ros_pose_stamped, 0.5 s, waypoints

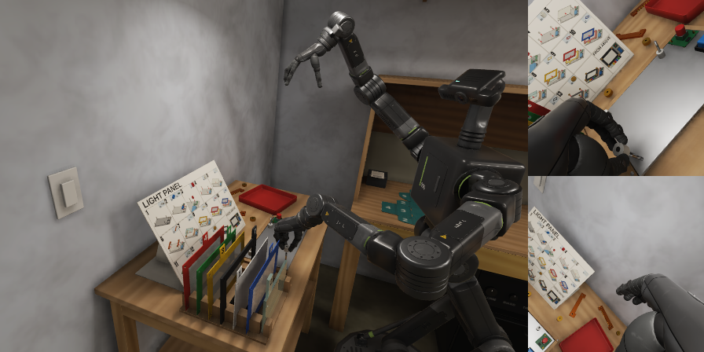R 519 -161 574, 0 0 -100, 100 0 0, 96, tips 15 -12 123, 21 106 124, 4 106 125, -13 107 122, -28 104 102. L 519 130 78, 2 0 -100, -86 50 -2, 9, tips 15 -34 124, 24 -58 125, 6 -58 125, -10 -43 56, -22 -42 51. Base. Camera 531 960 656, 9 -92 -37, -99 -12 6
right_pose: {position: {x: 0.5194, y: -0.1613, z: 0.5737}, orientation: {x: 0.707, y: 0.707, z: 0.001, w: 0.000}}
right_gripper: {position: 0.0960}
right_thumb: {thumb_x: 0.0149, thumb_y: -0.0120, thumb_z: 0.1231}
right_index: {index_x: 0.0211, index_y: 0.1056, index_z: 0.1242}
right_middle: {middle_x: 0.0039, middle_y: 0.1063, middle_z: 0.1253}
right_ring: {ring_x: -0.0125, ring_y: 0.1067, ring_z: 0.1216}
right_little: {little_x: -0.0281, little_y: 0.1044, little_z: 0.1022}
left_pose: {position: {x: 0.5190, y: 0.1297, z: 0.0777}, orientation: {x: -0.499, y: 0.867, z: -0.006, w: 0.006}}
left_gripper: {position: 0.0091}
left_thumb: {thumb_x: 0.0152, thumb_y: -0.0338, thumb_z: 0.1239}
left_index: {index_x: 0.0237, index_y: -0.0578, index_z: 0.1252}
left_middle: {middle_x: 0.0063, middle_y: -0.0582, middle_z: 0.1248}
left_ring: {ring_x: -0.0099, ring_y: -0.0431, ring_z: 0.0560}
left_little: {little_x: -0.0219, little_y: -0.0419, little_z: 0.0512}
base: {forward: 0.0000, left: 0.0000, turn_left: 0.000}

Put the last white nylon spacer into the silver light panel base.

right_pose: {position: {x: 0.5195, y: -0.1614, z: 0.5737}, orientation: {x: 0.707, y: 0.707, z: 0.001, w: 0.000}}
left_pose: {position: {x: 0.5188, y: 0.1296, z: 0.0641}, orientation: {x: -0.499, y: 0.867, z: -0.006, w: 0.009}}
left_gripper: {position: 0.0000}
left_thumb: {thumb_x: 0.0161, thumb_y: -0.0437, thumb_z: 0.1211}
left_index: {index_x: 0.0227, index_y: -0.0530, index_z: 0.1235}
left_middle: {middle_x: 0.0061, middle_y: -0.0533, middle_z: 0.1229}
left_ring: {ring_x: -0.0100, ring_y: -0.0433, ring_z: 0.0559}
left_little: {little_x: -0.0216, little_y: -0.0418, little_z: 0.0511}
base: {forward: 0.0001, left: 0.0000, turn_left: 0.000}
